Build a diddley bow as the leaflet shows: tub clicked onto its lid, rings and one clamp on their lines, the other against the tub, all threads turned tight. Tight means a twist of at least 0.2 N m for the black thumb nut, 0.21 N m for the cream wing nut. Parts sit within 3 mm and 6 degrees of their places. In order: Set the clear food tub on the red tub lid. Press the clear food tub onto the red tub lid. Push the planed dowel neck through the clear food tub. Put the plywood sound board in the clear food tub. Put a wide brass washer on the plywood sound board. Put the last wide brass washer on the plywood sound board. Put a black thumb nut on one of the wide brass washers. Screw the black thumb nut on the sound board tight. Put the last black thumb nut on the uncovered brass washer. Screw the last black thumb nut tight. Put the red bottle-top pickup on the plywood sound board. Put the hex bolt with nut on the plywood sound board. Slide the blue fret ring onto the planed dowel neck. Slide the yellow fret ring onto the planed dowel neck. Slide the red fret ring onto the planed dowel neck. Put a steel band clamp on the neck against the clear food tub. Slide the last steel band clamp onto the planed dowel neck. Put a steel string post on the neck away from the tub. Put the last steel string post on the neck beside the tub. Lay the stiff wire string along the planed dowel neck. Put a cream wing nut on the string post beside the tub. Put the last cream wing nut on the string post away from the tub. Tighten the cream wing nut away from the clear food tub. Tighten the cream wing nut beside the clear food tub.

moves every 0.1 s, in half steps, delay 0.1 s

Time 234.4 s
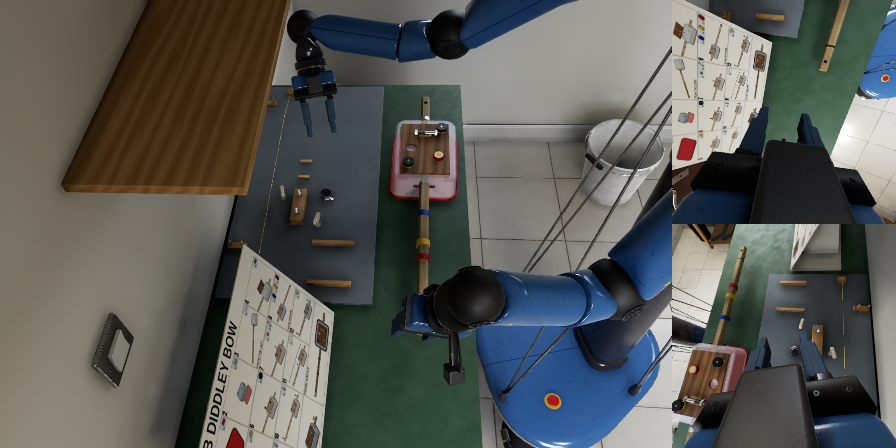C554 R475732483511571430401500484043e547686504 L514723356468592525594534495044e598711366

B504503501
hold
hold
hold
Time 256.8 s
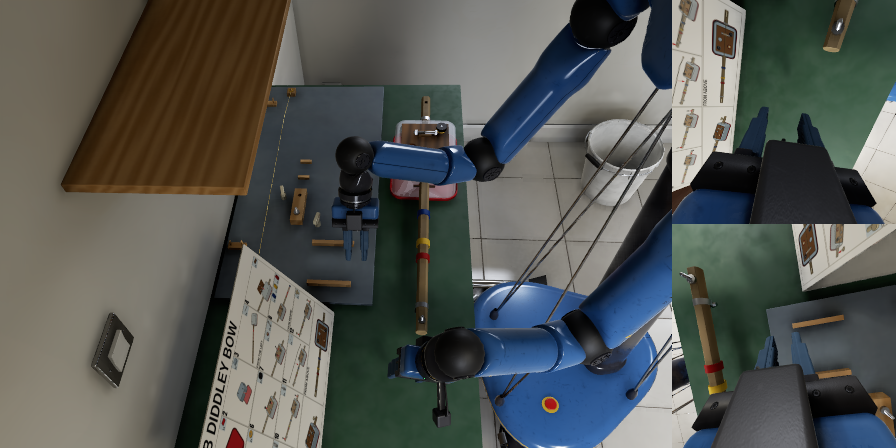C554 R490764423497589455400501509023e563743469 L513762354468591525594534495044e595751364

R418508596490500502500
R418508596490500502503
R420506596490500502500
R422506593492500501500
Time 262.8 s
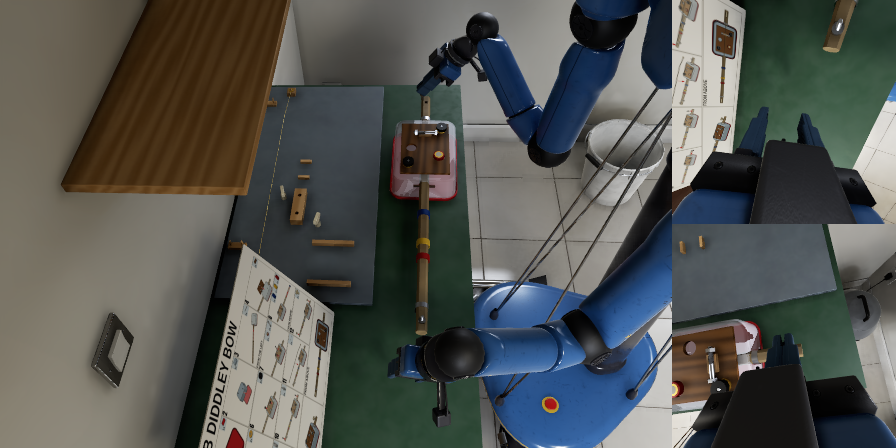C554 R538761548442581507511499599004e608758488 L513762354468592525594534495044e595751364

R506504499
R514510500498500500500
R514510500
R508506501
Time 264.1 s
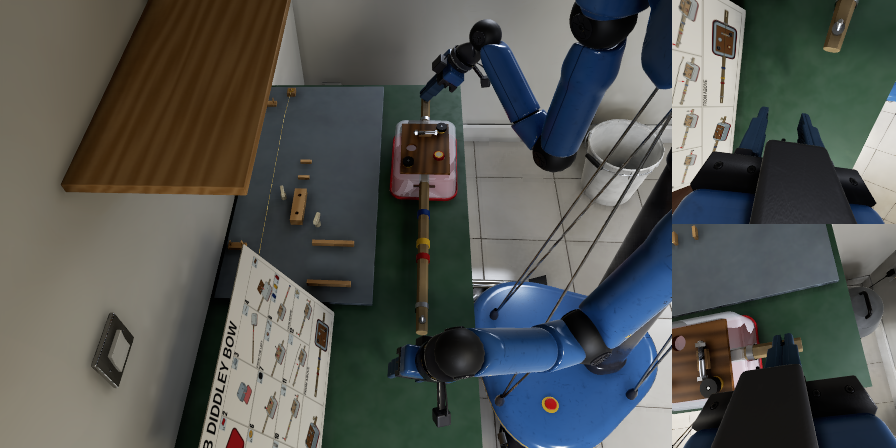C554 R540766548442581506511500599004e610758485 L513762354468592525594534495044e595751364

R500512502502500500516 L497502507498498500497
L495504509496498501500
L493506509496496501500
L494506511496494501500
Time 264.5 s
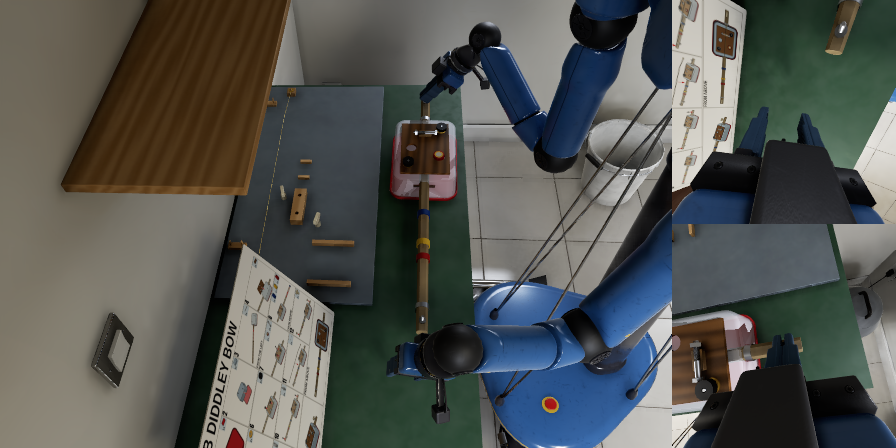C554 R540768548442581507510499599015e611758484 L512763356467592522594534496042e596751365

R502500500 L492506513498494500496
L492508513496494501500
R500500500 L492510513496494499500
L490508516496494499500
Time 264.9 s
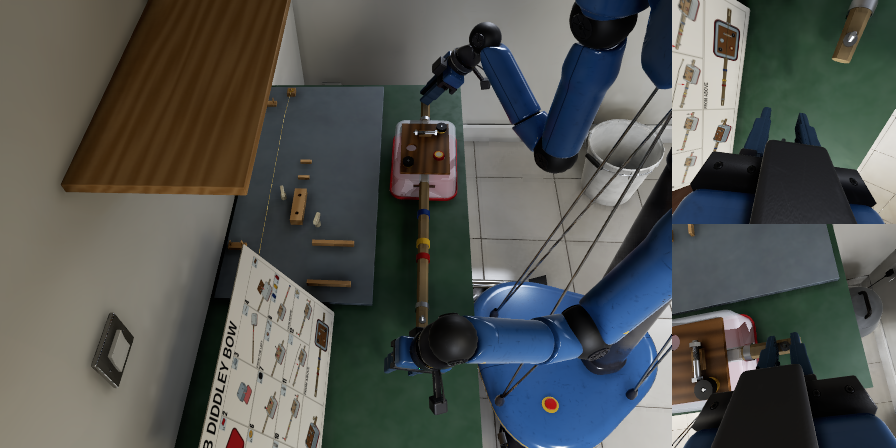C554 R540768548442581507511499599020e611758484 L510765359467592518594534499037e596751367

R500496500 L488508516494492501495
R498474498 L489510518494492501500
R491454495502496500500 L489510518494492501497
R463462482508484499500 L487510520494492501500
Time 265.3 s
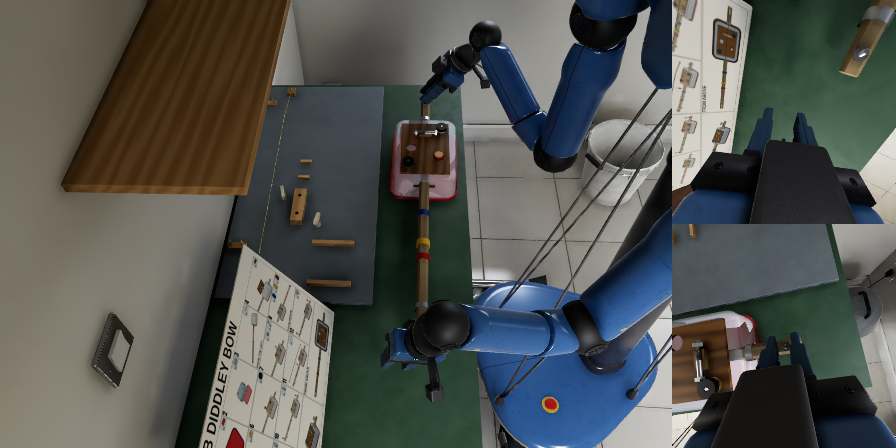C554 R540764548442581507510499599020e609758487 L508767363466593513594534503029e596752370

R430482466514472498500 L487510520494490501497
R408496456518464497500 L487512518494490501500
R397504449520458499500 L487512518494492499497
R394508446522456499500 L489510518494492499500
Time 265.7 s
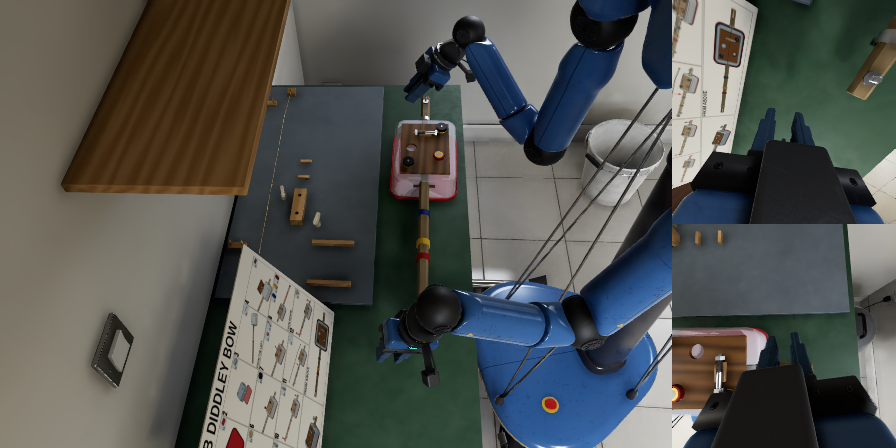C554 R524760540443582503488488598020e602757491 L505770367465593506593535508023e596752373

R394506446522458499500 L489508518494492501500
R395506448522458499500 L491508518496494501500
R393506448522456499500 L490508514496494501496
R395508448522456499500 L492508513496494501500
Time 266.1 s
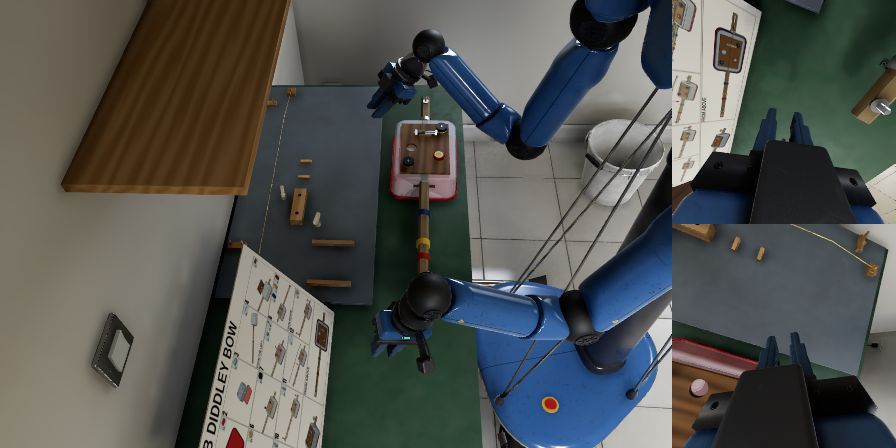C554 R503762530444583499460474588020e594755494 L503771370465594501593535512023e595751374

R395508448522458501497 L494506511496494501500
R394508446522458501500 L494506511496496501500
R395506448522456499500 L493504509498496500497
R395506450522456499500 L495504509498496500500
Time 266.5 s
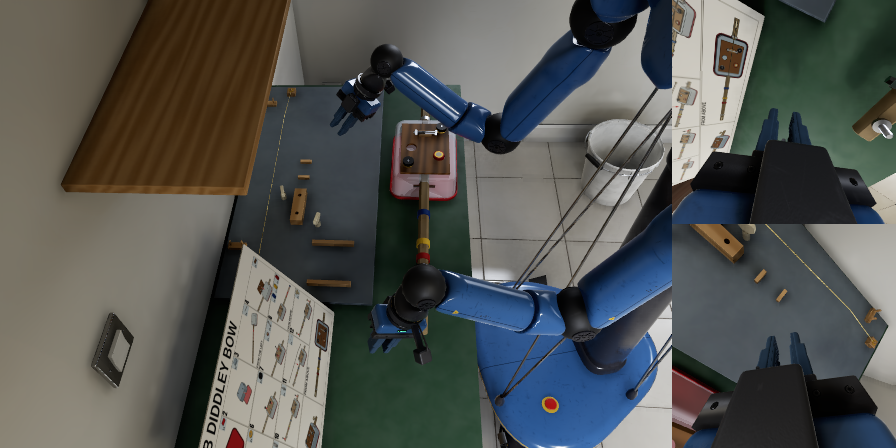C554 R476764516446584495432460561020e573749496 L501773373464593496592536515016e595751376

R393508450522456499500 L497504507
R395508448522458499500 L499502504
R395506450522458501500
R395506450522458501500 L500500500
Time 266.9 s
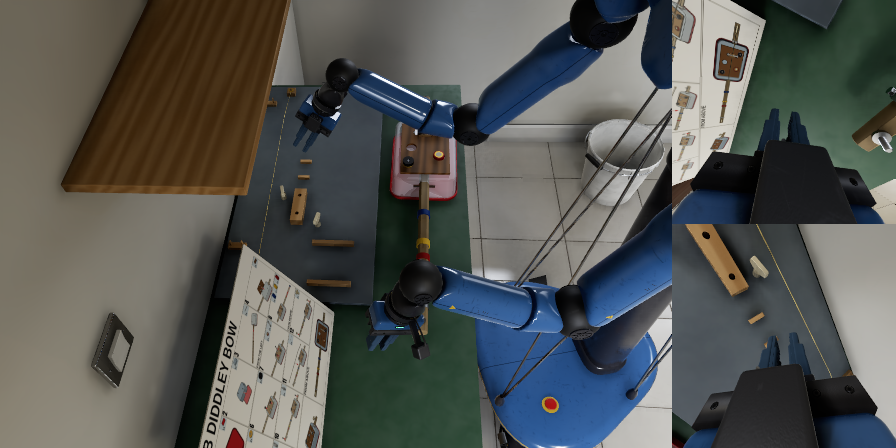C554 R453766505450586492416454528017e555737494 L500774375464593494592536516016e594751377

R399506451522458499500
R415506461518464499500
R437504471514474500500
R465502485508486501500
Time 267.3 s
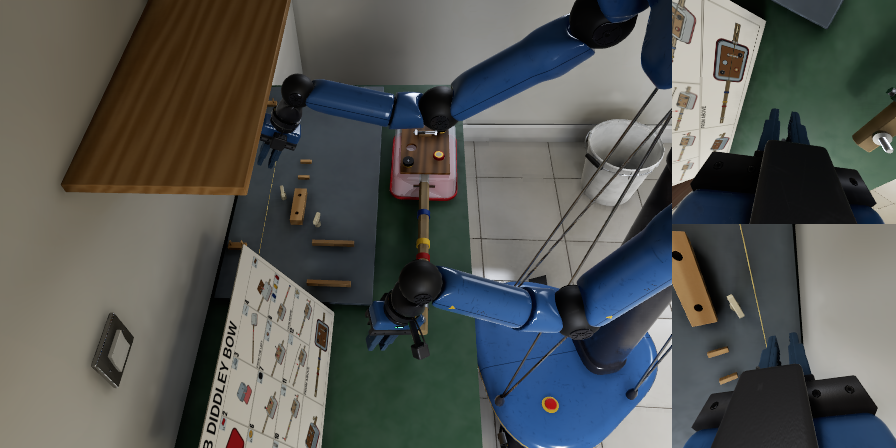C554 R434767496454588491412453499017e541723492 L500774374464593494592536516016e594751377

hold
hold
hold
hold
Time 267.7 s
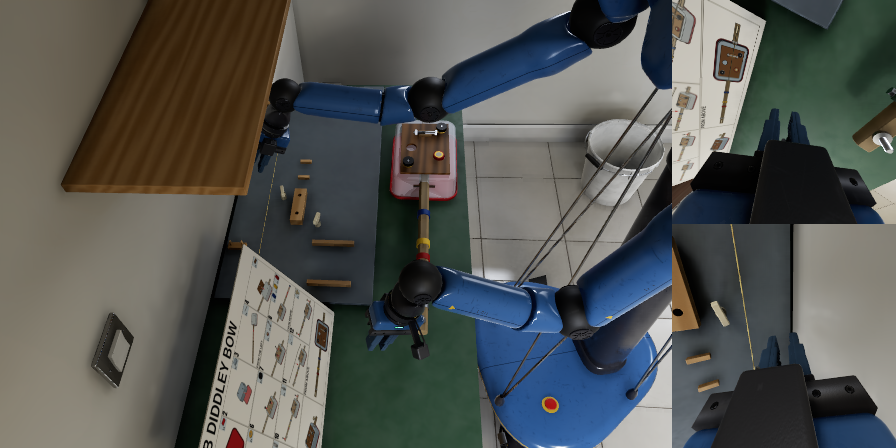C554 R430768494454588491412453492017e536718491 L500774375464593495592536516016e594751377

hold
B501497495
B503490482
B506479464
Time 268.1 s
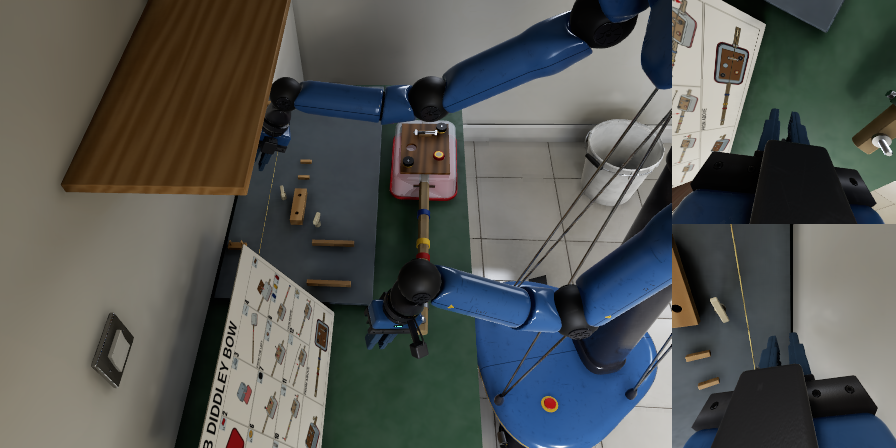C554 R431767499454588492412453494017e537718495 L498774378464593496592536514016e592751380

L499498508498498498500 B508470450
B508466443
L498498511498500500500 B508467445
B507473454
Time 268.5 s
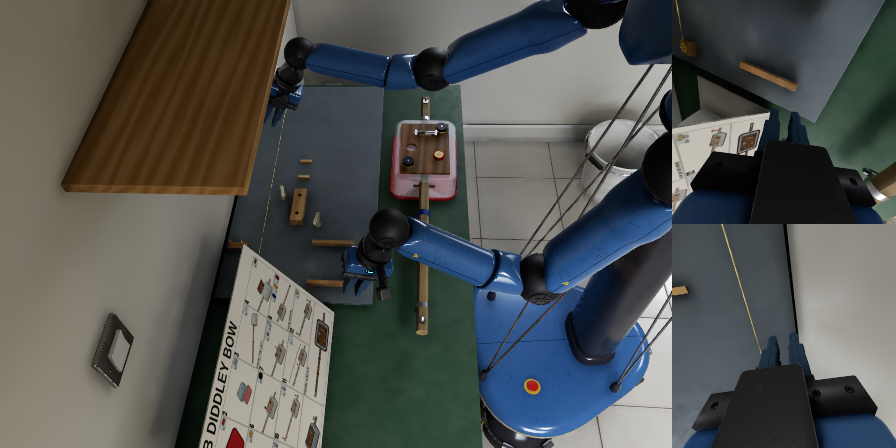C554 R438769548453588499412454509017e543718524 L485774418464593500593536499016e579751402

L505498491 B504483470
hold
hold
hold
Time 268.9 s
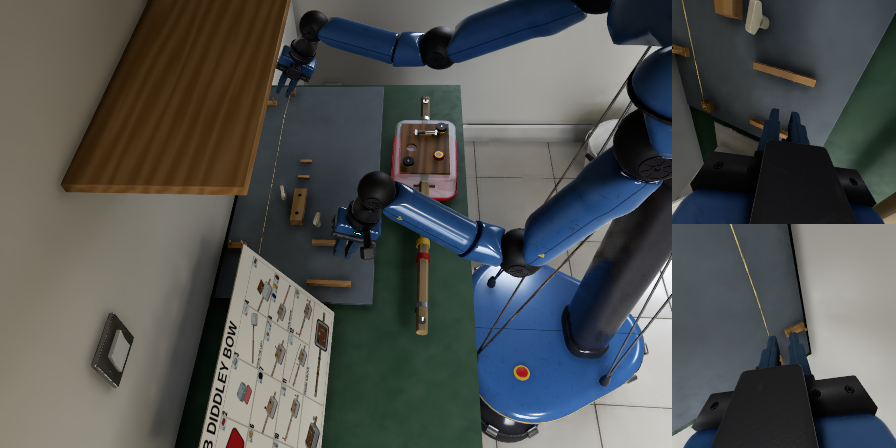C554 R444768561453588502413453513017e546718533 L484774429464593502593536494016e576751409

hold
hold
hold
hold
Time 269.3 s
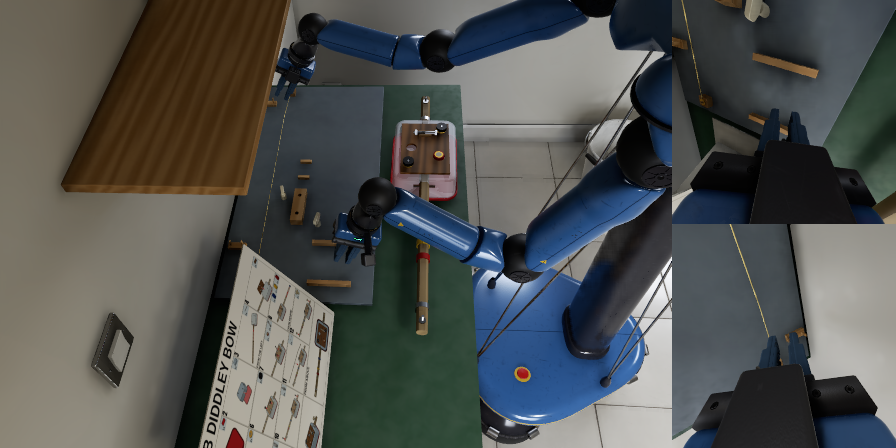C554 R443768561453588502413453513017e546718533 L484774428464593503593536494016e576751408

hold
hold
hold
R500504502 L474500502
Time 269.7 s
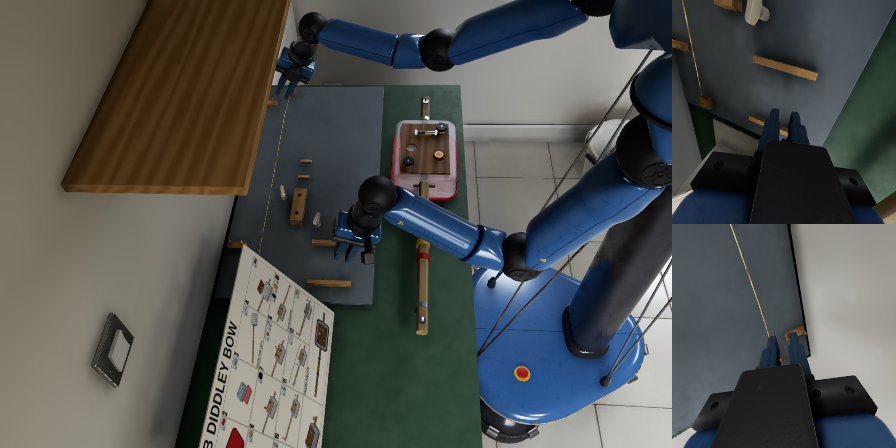C554 R444768561453588502413453513017e546718533 L484774428464593503593536494016e576751409

R503508504 L444500507
R502508502 L416498509
R500508500 L400498508
R500508500 L392498507
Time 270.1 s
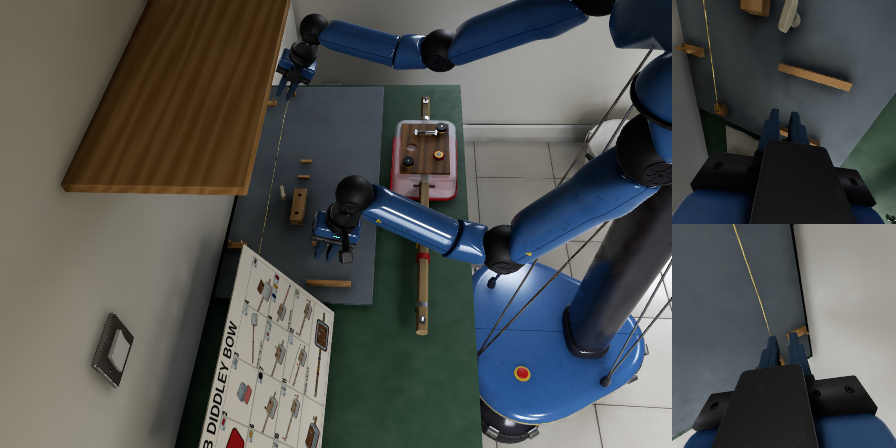C554 R444769561453588502413453513017e547718533 L470774430464593502593536494016e567747410

R502510500 L392498509
R504508499 L396498510500502500500
R504508499 L400498510
R502506502500502500500 L414496505
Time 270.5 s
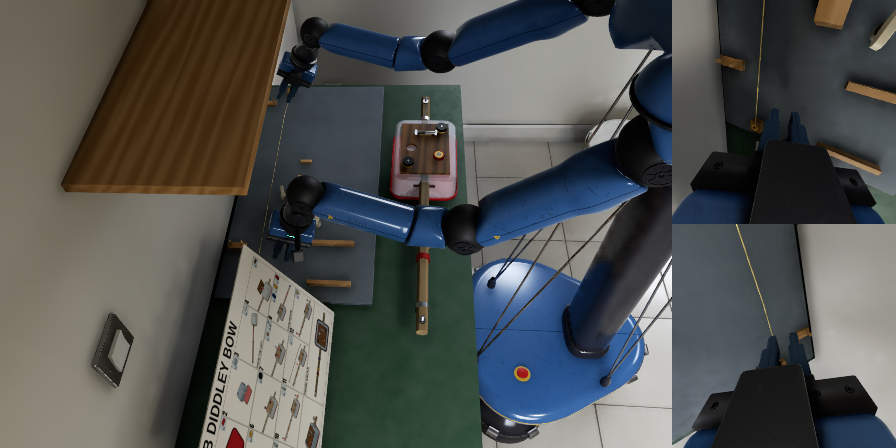C554 R444772561453588502413453513017e547719533 L443774432465594503594535493016e542727414

R502506502 L432496505
R502504500 L460498502
L486498500
hold
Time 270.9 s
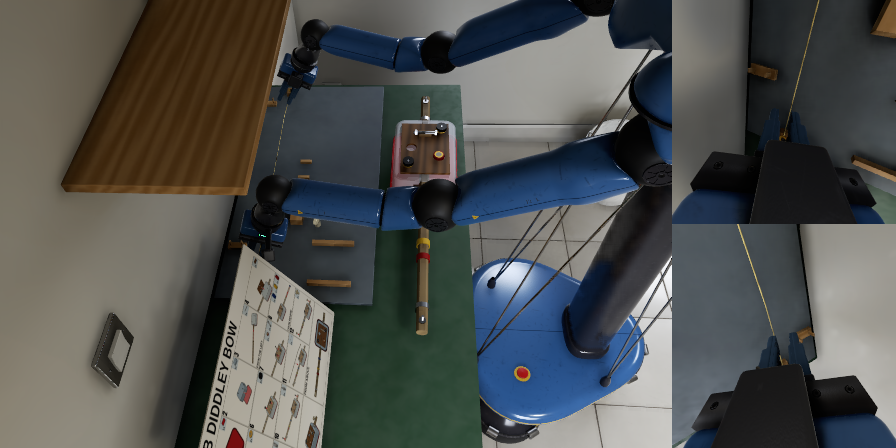C554 R444773561453588502413453514017e547719533 L434774433465594503593535493016e533714415

hold
hold
hold
L500500502
R500498502
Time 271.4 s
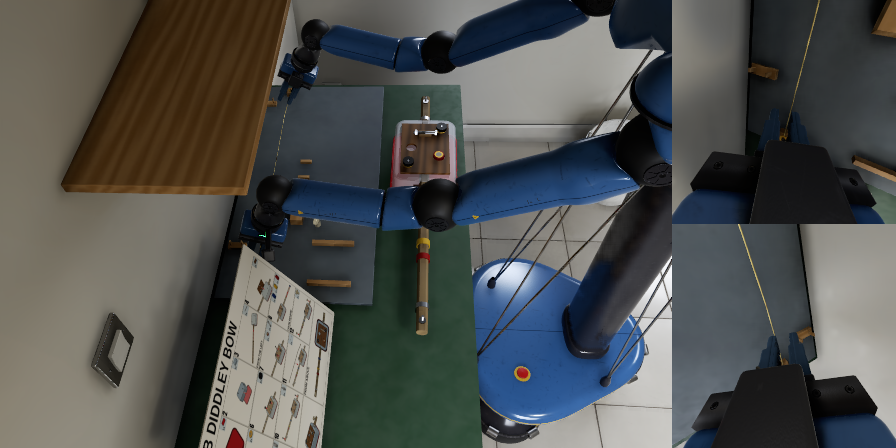C554 R445773561453588502413453514017e547719533 L434774433465594503593535493016e533714415

L502498502
hold
hold
R500520500 L500520500
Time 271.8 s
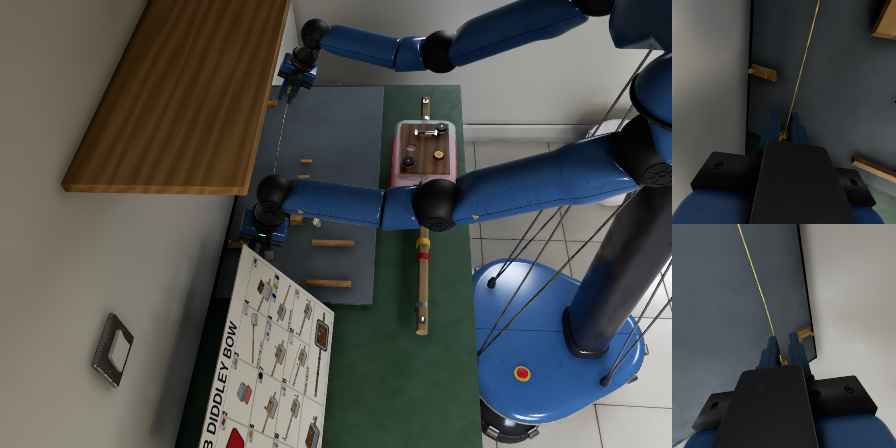C554 R445773562453588502413453514017e547719533 L434774433465593503593535493016e533715416

R500538500498500500500 L500538500500500502500
R502538500 L500536500
R500524500 L500526500
R502512500 L500512500
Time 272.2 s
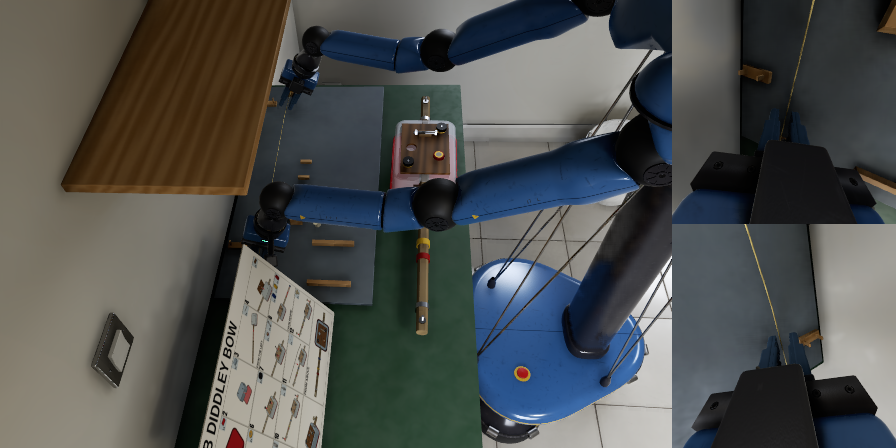C554 R445780562453588502413453514017e547718533 L434781433464593503593536493016e532714416

hold
R502500500
hold
R500500500500500498489 L500500500500500500490
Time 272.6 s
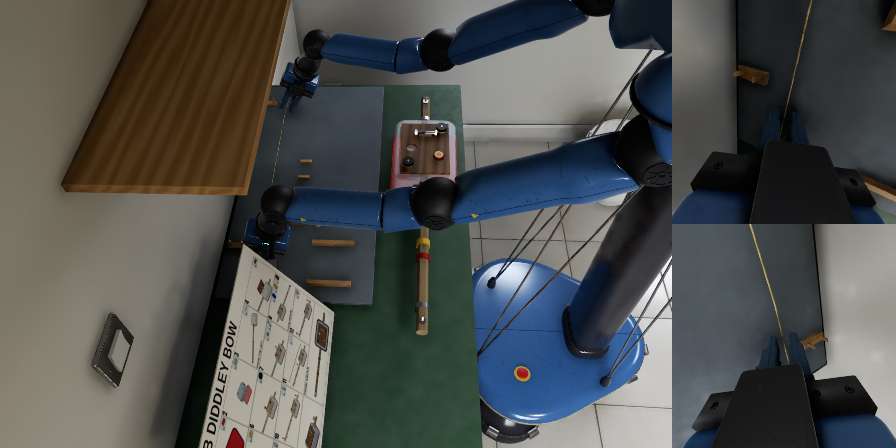C554 R445781562453588502413453514017e547718533 L434782433464593503593536493016e532713416

hold
hold
hold
hold
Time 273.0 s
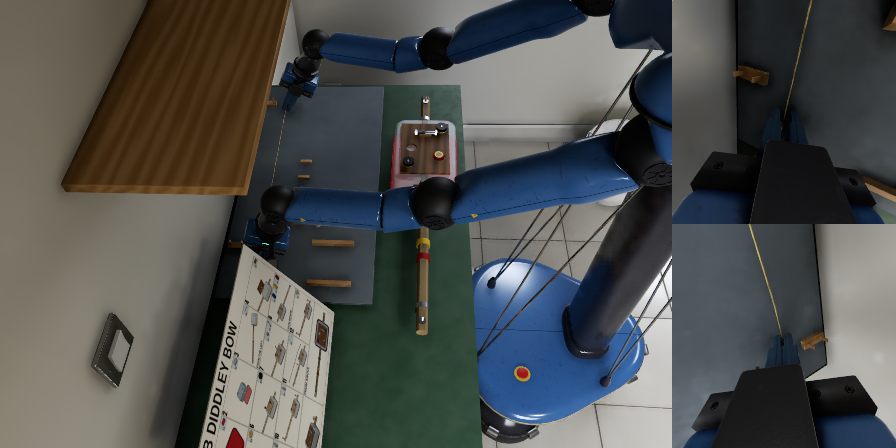C554 R445781562454589502412454514002e546717534 L434782433464593503593536493002e532713416

hold
hold
hold
R500498500500502500500 L500500500498506500500
R500498500498504500500 L500500500496512499500
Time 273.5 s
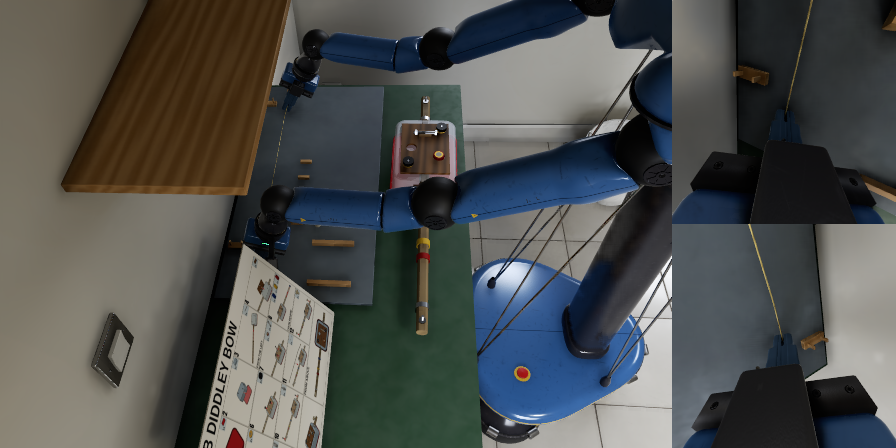C554 R445781562454589502412454515002e546717533 L434782433464593503593536491002e532713416

L500498500496510499500
R500496500 L500496500498504500500
R500490500 L502490500
R500482500 L502484500
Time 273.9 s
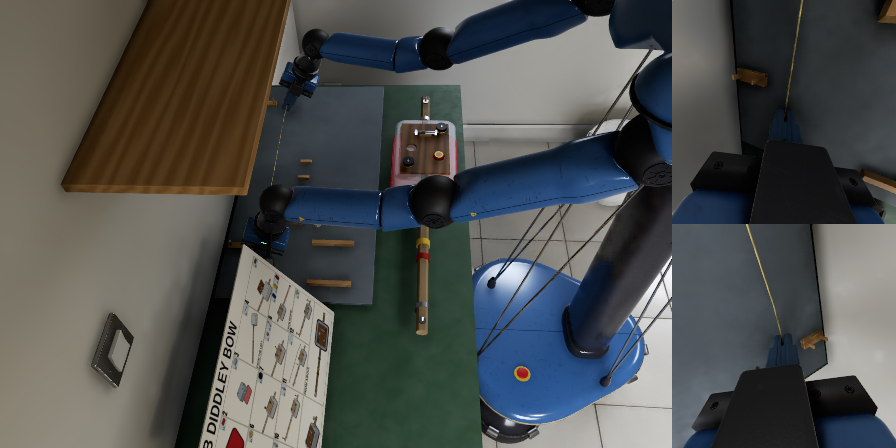C554 R444780562454589502413454516002e546717533 L434781433464593503592536487003e532713416

R502476500 L502476500
R502472500 L500472500
R500472500 L500472500
R500472500 L500474500
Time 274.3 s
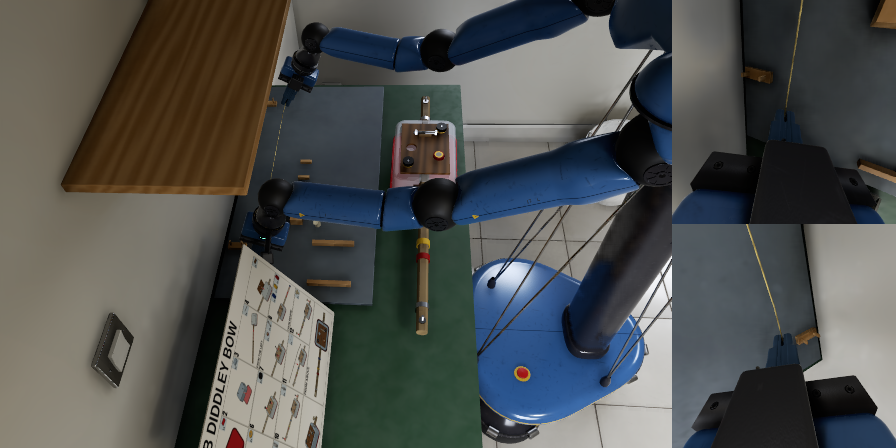C554 R445774562454589502413454516002e547718533 L434775433464593503592536487002e533714416

R500482500 L502484500
hold
hold
hold
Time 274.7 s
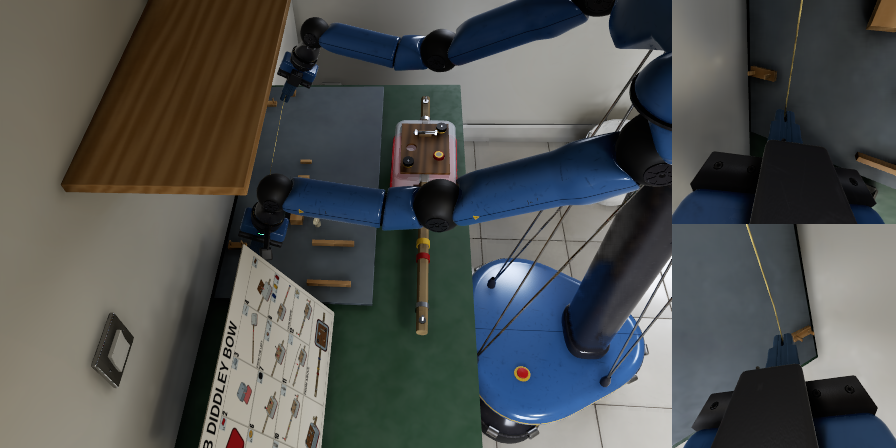C554 R445772562454589502413454516002e547718533 L434774433464593503592536487003e533715415

R529496506500502500500 L519496507500504500500
R562492510500504500500 L541492514500506500500
R588490517500506502500 L560488519500506500500
R600486519500508502500 L570484521500508500500
